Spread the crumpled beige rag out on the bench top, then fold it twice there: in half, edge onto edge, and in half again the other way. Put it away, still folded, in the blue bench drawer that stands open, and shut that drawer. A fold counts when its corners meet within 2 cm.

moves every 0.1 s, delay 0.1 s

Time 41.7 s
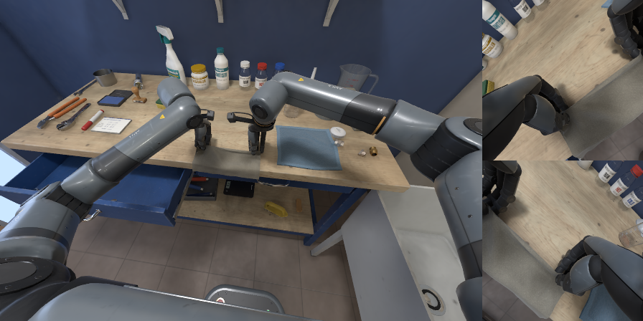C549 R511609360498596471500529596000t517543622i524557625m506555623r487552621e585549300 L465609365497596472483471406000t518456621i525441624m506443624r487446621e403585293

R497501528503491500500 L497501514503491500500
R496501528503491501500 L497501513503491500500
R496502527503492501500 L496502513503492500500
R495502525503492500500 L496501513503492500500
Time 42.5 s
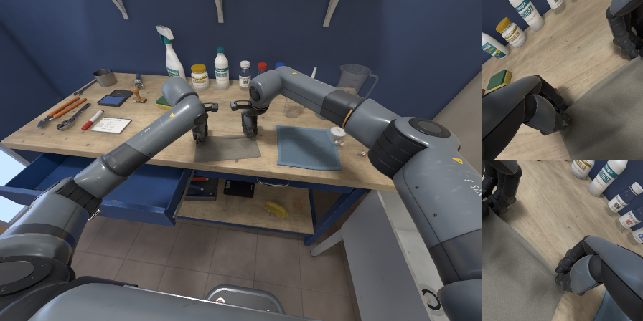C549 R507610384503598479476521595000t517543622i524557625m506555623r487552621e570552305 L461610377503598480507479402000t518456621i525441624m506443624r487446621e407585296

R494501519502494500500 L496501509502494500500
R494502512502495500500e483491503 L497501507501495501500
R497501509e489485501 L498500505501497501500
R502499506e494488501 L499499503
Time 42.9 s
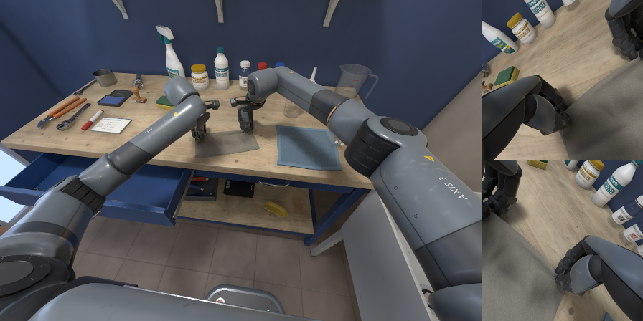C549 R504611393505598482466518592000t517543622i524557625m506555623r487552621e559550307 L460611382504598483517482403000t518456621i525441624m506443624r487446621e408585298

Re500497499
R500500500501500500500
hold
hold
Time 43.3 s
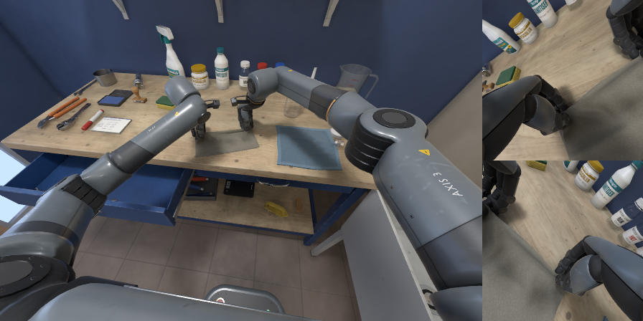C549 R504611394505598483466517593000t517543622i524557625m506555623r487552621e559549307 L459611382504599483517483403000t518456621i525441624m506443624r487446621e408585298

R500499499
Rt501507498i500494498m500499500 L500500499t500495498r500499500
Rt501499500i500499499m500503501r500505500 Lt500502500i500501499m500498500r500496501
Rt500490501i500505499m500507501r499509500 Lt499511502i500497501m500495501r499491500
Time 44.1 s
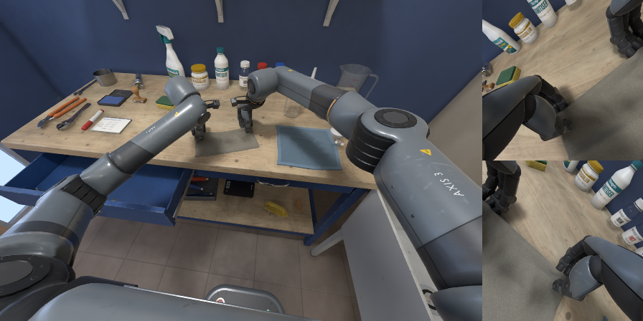C549 R505611394505599484466517593016t517530624i525563625m506563625r486562621e559549307 L459611382504599483517483403017t517469624i525436625m506436625r486436621e408585298

hold
R500494500t500498500i500502500m500503500r500503500 L500494500t500502500i500498500m500498500r500498500
R500483501501500501500 L500482501501500500500
R500474498503503502500t500496500i500504500m500504500r500504500 L500475502503504500500t500504500i500496500m500496500r500496500
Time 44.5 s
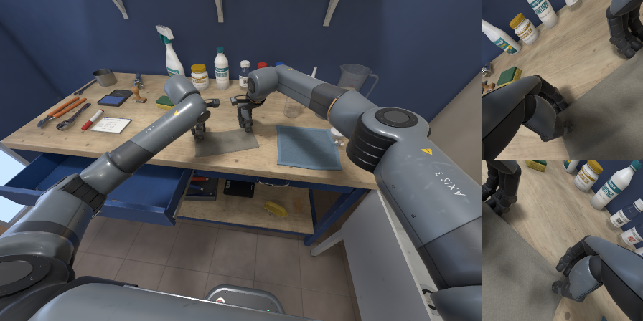C549 R504609394505599484466517593020t517529624i525565625m506565625r486565621e560548307 L459609382504599483517483403020t517471624i525435625m506435625r486435621e408585298

R500475490504508502500m500503500r500503500 L503476502504510500500
R499482483503512501500t500496500i500504500m500503500r500504500 L505481502504515499500t500504500i500497500m500496500r500497500
R499490480503513501500 L505489502503518499500i500498500r500498500
R498495480503513502500t500497500i500503500m500503500r500503500 L505496502503519499500t500503500i500497500m500497500r500497500
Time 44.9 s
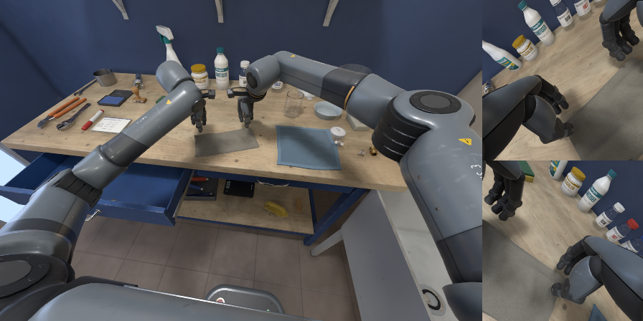C549 R504600389500599489478511597027t517525624i526569625m506569625r485569621e567541306 L461600384502599489501488401028t517475624i525431625m506431625r485431621e407582299

R499498480502514502500 L505498503503518498500
R499498479502514501500t500497500i500503500m500503500r500502500 L506498502503518498500t500503500i500497500m500497500r500497500
R499498479502514501500r500502500 L506498501502518498500m500498500e495496498
R498497479503514501500t500497500i500503500m500503500r500503500 L505498501502518498500t500503500i500497500m500497500r500497500
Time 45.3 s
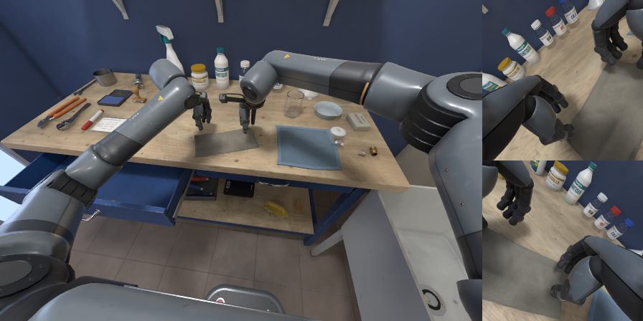C549 R503599380496600493498507600033t517522624i526572625m506572625r485572621e573534304 L463599385502600492473493404034t517478624i526428625m506428625r485428621e405581298

R498498479503514501500m500502500 L505498502502518498500r500498500
R498499480502514500500t500497500i500502500m500502500r500502500 L506499502502518498500t500502500i500498500m500498500r500498500
R497499483502514500500t500498500 L507499503502518497500
R495500485502515501500t500498500i500501500m500501500r500501500e490489500 L507500502501519497500t500502500i500499500m500499500r500499500
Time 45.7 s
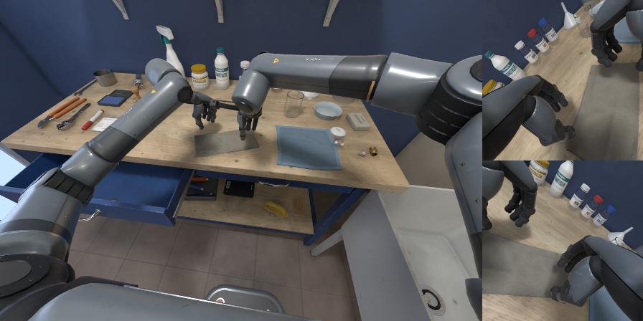C549 R502598372494600499519503598038t517519624i526574625m506574625r485575621e574528302 L466598386503600495447497415039t517480624i526426625m506425625r485425621e404579298

R494501487501515501500i500501500m500501500r500501500 L507501502500519498500r500499500
R494501490501513500500 L506501502500515499500e502492506
Le493485503
L501500500e487479500
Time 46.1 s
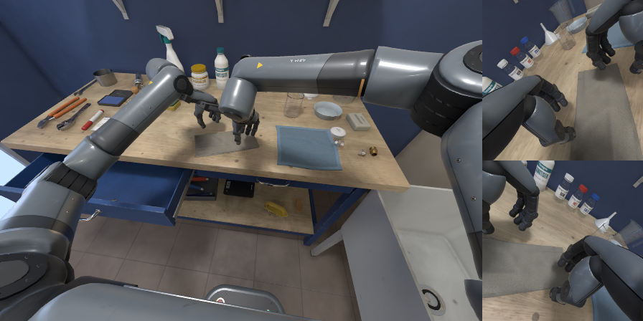C549 R500598367493600502538501592041t517518624i526575625m506575625r485576621e570525303 L469599387504600494428499430041t516482624i526425625m506425625r485425621e406577301

Le486476499
R499500499500502500500 L501500500500502499500i500499500e491480501
R495502496500509501500 L504502501500509499500e500489504
R492503495501515501500 L508503502500516499500
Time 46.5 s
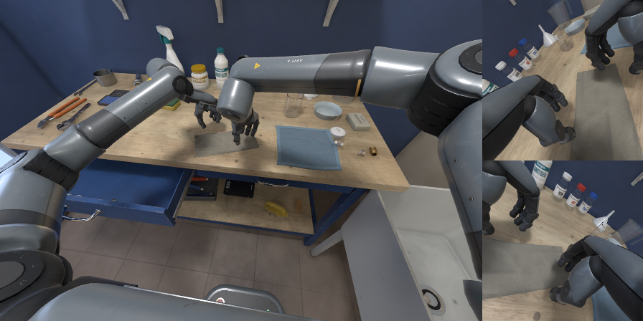C549 R500599367493600502541501591041t517518624i526575625m506575625r485576621e569525303 L469599387504600494426499432041t516482624i526425625m506425625r485424621e401568301

R490504495501517501500 L511503502499519499500
R489504496501518501500 L511504502499519499500
R489504496501518501500 L511504502499519499500
R489504497501519501500 L512504501499518499500
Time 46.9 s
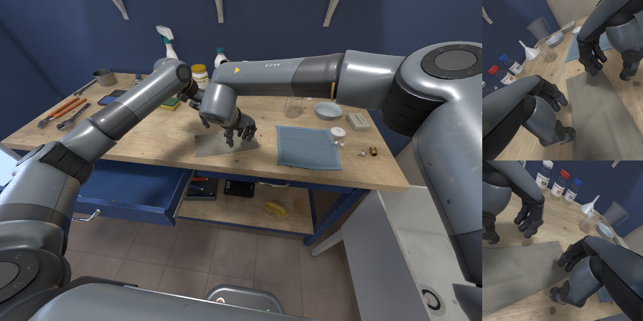C549 R495600365492600506564500577041t517518624i526575625m506575625r485576621e560526304 L474601387504600492411500455041t516482624i526424625m506425625r485424621e407568306

R488505497501519501500 L512504501499518500500
R488505497501518500500 L511504502498518500500
R489505498501517500500 L511504502498517500500
R491504499501515501500 L510503502499515500500
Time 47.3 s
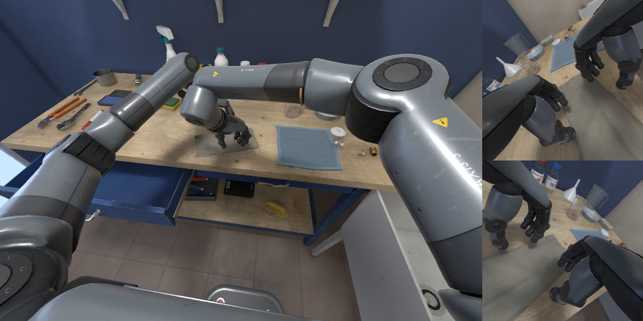C549 R490602364494599509582500557041t517518624i526575625m506575625r485576621e549530305 L478603388503599489402500481041t516482624i526424625m506425625r485424621e417567312

R494502498501510501500 L507502501500511500500e516493509
R496501498501506500500 L505500500500507500500e508492505
R498500499500503500500
hold
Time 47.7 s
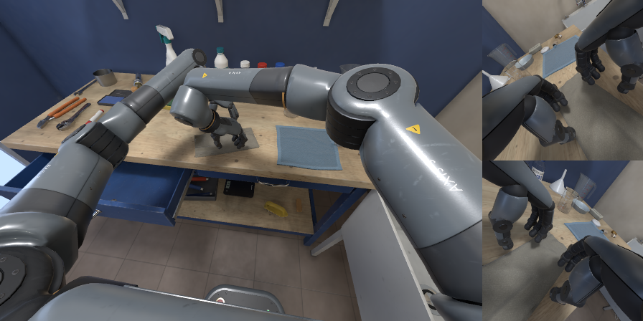C549 R488603363494599511590500544041t517518624i526575625m506575625r485576621e542532305 L481603389501599488400501496041t516482624i526424625m506425625r485424621e424563316

hold
hold
R500501501 L500502499
R498506505500501500500 L501507497500501500500
R496510509500502500500 L501511496500502500500
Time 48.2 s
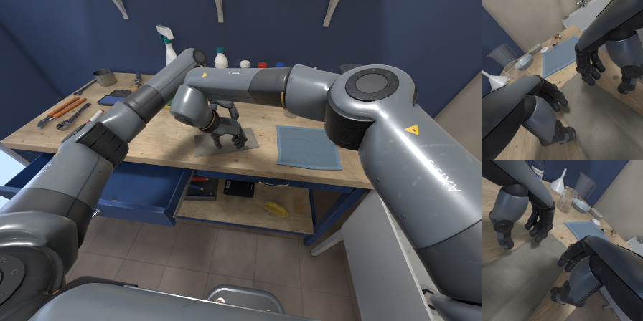C549 R488603364494599511590501544041t517518624i526575625m506575625r485576621e542533305 L481603389501599488400500496041t516482624i526424625m506425625r485424621e424563316

R496512511500502500500 L501513495500503500500
R496512510500502500500 L501513496500503500500
R498511505 L502513497
R499510502 L501511498
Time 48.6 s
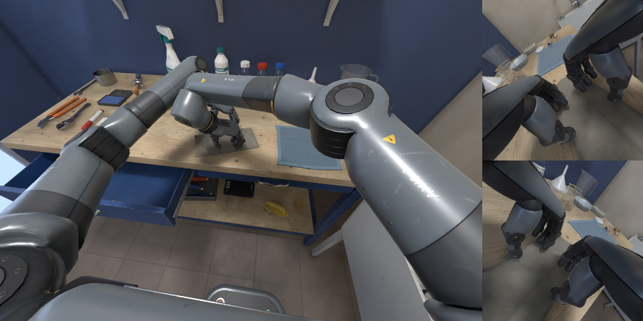C549 R486608368494599511591501542041t517518624i526575625m506575625r485576621e537537304 L482609387501599488400501499041t516482624i526424625m506425625r485424621e424566315

R500507501 L501507499
R500504500t500501500i500499500m500499500r500497500 Lt500498500i500502500m500501500r500504500
R500503500t500506499i500496499m500498499r501494500 Lt501494499i500504499m500502499r501507500
R500504500t501511498i500494499m500497499 L500501500t501489498i499507499m500503499
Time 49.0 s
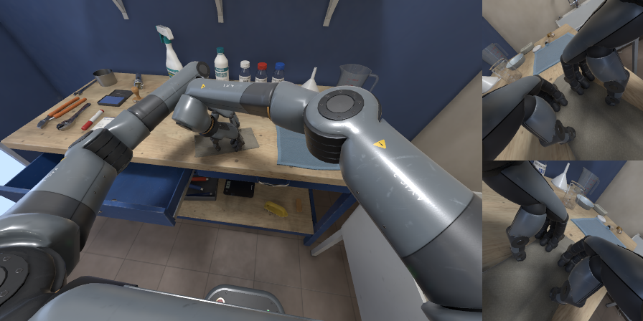C549 R486611369494599512591500542041t517518624i526575625m506575624r485575621e536539304 L482612386501599487400501500041t516482624i526424625m506425625r485425621e425567315

Rt501514498i499493499m500496500 L500502500t501486498i499508499m500505499
R500502500i500494499r500497500 L500503500r500502500
Rm500497500r500497500 L500504500t500495499m500504500r500503500
R500503500t500501500i500498500m500497500r500496500 Lt500499500i500502500m500503500r500504500
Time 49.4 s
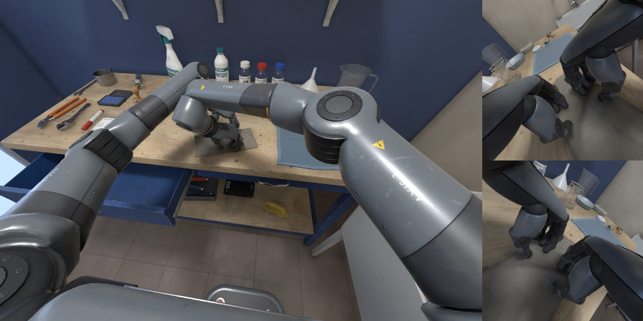C549 R486612369495599512591500542023t518531622i525568624m506572624r485570621e535540304 L482612386501599487400501501022t518469622i525433624m506429624r485431621e425567315

R500503500t499498501i500500501r500496500 Lt500503501i500501500r500504500
R500503500t499496501i500501501m500499501 Lt499504501i500499500m500501501
Rm500499501r500497500 L499504501r500502500
R499504500
R499504500t500497501r500501500 Lt500502501r500499500
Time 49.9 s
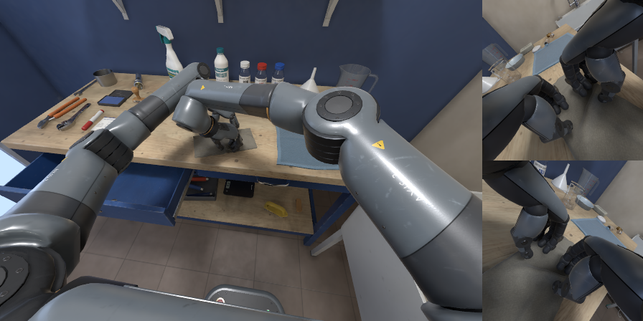C548 R486612369495599513591500542022t517529623i525567624m506569623r486565621e535540305 L482612386501599487400501501022t517471622i525433624m506432623r486436621e425567315

Rt500499501i500498500m500498501 L498504501t500501501i500502501m500502501r500498500
Rt500501500i500499500m500501501r500499500 Lt500499500i500500501m500499500r500499500
Rt500507499i500497500m500500501 Lt501493498i500503499m500501500r500501500
Rt501512497i500494499m500498500r500498500 Lt501487497i500506498m500503500r500503500
hold
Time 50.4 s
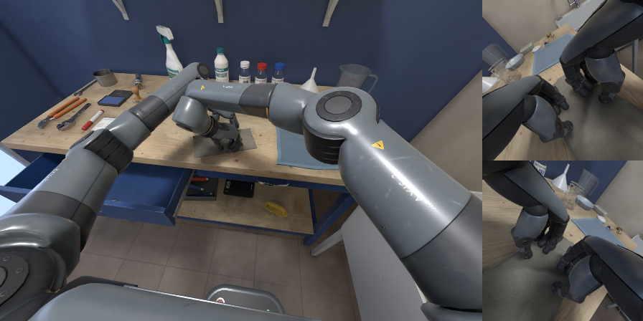C548 R486612369495599513591499542021t517530623i525566624m506568624r486564621e535540305 L482612386501599487400501501021t517470623i525434625m506432623r486435621e425567315

Rt501508498i500495499m500497500r500498500 L499504501
Rt500504499i500497499m500497500r500498500 Li500502500m500502500r500501500
Rr500498500 Lt500498500i500502500m500502500r500502500
Rt500502499i500498499m500498500r500498500 L498505501i500502500
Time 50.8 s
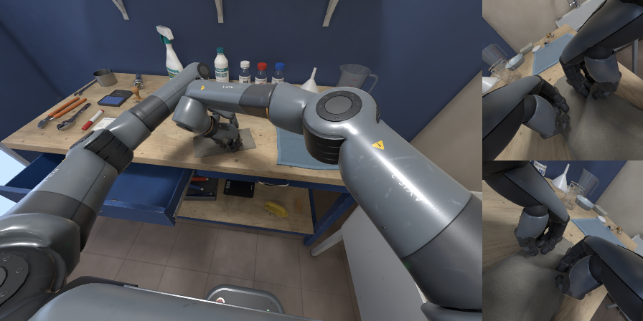C548 R486612369495599513591500542005t518541620i525559623m506565623r486562621e535540305 L482612386501599487400501501005t518459620i525440623m506436623r486438621e425567315

Rt500502500i500498500 Lt500498500i500502500r500502500
L498504501i500502500m500502501r500502500
Rr500499501 Lt500498500i500502500r500502500
Rt500502500i500498500m500498501r500498501 Lm500503500r500502500
Rt500503499 Lt500498499i500502499r500502500
Ri500497499m500498500r500498500 Lt500497499m500502500r500502500
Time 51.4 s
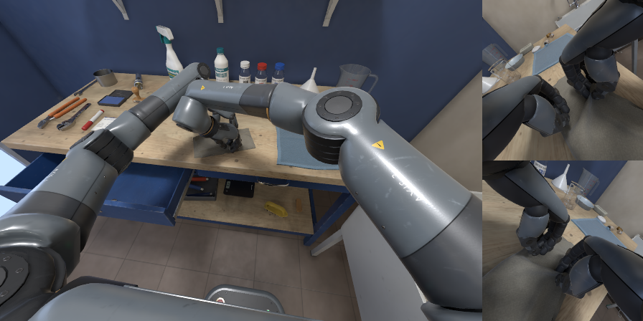C548 R486612369495599513591499542002t518542621i525558623m506563623r486560621e535540305 L482612386501599487400501501000t518456620i524443623m506439623r486441621e425567315

R499501501500500500500t500503499m500498500r500498500 L500501501500500500500i500502499m500502500
Ri500497499m500498500 Li500502500
Lr500501500
hold
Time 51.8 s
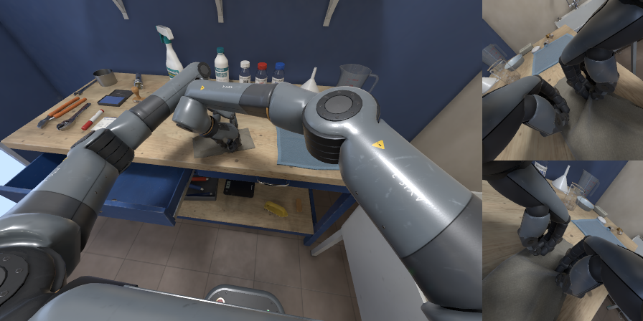C549 R486612369495599513590499543000t518543621i525558623m506561623r487557621e535539304 L483612386501599486400501501000t518455620i524443623m506441623r487443621e425567315

Rt500503499m500499500 Li500503499
Ri500496499r500499500 Lm500501500r500501500
R500502500t500504499
L499502500
R500503500m500499500 L499503500
Rm500498500
hold
